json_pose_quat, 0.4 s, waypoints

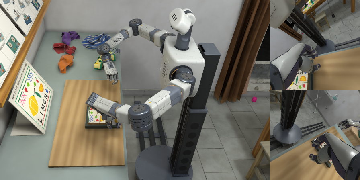R 412 -216 929, -1 0 -100, -47 88 0, 27, tips 15 25 124, 23 68 125, 7 68 125, -10 40 66, -22 40 59. L 415 214 929, 0 0 -100, 94 33 0, 27, tips 15 -25 125, 24 -67 125, 6 -68 125, -10 -40 66, -21 -39 60. Base. Camera 471 1316 2029, -11 -79 -61, -99 8 7
{"right": {"position": [0.412, -0.216, 0.929], "rotation": [0.003, 0.244, -0.970, 0.000], "gripper": 0.027, "thumb": [0.015, 0.025, 0.124], "index": [0.023, 0.068, 0.125], "middle": [0.007, 0.068, 0.125], "ring": [-0.010, 0.040, 0.066], "little": [-0.022, 0.040, 0.059]}, "left": {"position": [0.415, 0.214, 0.929], "rotation": [0.001, -0.579, -0.815, 0.001], "gripper": 0.027, "thumb": [0.015, -0.025, 0.125], "index": [0.024, -0.067, 0.125], "middle": [0.006, -0.068, 0.125], "ring": [-0.010, -0.040, 0.066], "little": [-0.021, -0.039, 0.060]}, "base": [0.000, 0.000, 0.000]}

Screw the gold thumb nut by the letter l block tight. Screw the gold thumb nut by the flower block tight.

{"done": true}
